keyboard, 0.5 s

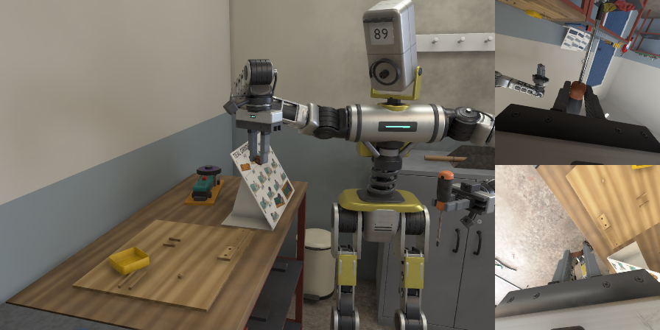R 26 249 956, 0 100 0, -77 0 64, 23. L 489 369 928, -91 0 -41, 41 0 -91, 26. Base. Camera 584, 0 27 96, 100 1 0

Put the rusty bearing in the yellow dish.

R> x23 L> x26 B 147 -9 -7.4
